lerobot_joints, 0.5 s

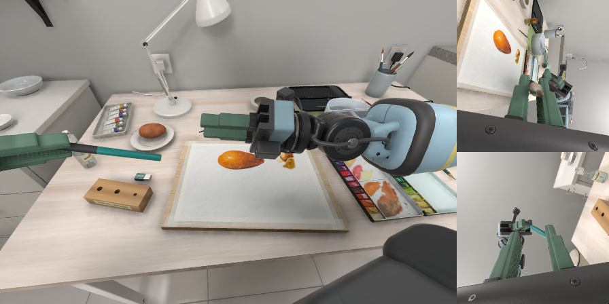R joints 117 68 -86 135 -70 -3 37, 469 -89 253, 41 91 4, 44 -16 -88, 32. L joints 115 67 -66 125 -62 35 48, 487 123 264, 29 -90 -32, -19 -38 90, 11. Torso joints 275. Base. Head -21 45. Camera 229 -29 438, 66 -25 -71, -36 -93 0
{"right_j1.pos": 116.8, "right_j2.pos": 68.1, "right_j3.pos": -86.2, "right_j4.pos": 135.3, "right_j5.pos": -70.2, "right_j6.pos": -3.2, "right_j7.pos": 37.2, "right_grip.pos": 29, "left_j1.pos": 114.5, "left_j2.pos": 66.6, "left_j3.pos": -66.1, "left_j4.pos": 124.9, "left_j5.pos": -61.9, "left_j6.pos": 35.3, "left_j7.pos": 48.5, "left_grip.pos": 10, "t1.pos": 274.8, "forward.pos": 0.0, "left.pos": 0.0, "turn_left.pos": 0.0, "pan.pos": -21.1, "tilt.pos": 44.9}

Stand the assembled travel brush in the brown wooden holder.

{"right_j1.pos": 142.8, "right_j2.pos": 66.7, "right_j3.pos": -114.4, "right_j4.pos": 136.0, "right_j5.pos": -52.1, "right_j6.pos": -13.8, "right_j7.pos": 20.7, "right_grip.pos": 30, "left_j1.pos": 120.2, "left_j2.pos": 64.4, "left_j3.pos": -69.6, "left_j4.pos": 121.9, "left_j5.pos": -67.3, "left_j6.pos": 42.5, "left_j7.pos": 51.6, "left_grip.pos": 0, "t1.pos": 274.4, "forward.pos": 0.0, "left.pos": 0.1, "turn_left.pos": 0.0, "pan.pos": -21.1, "tilt.pos": 44.9}
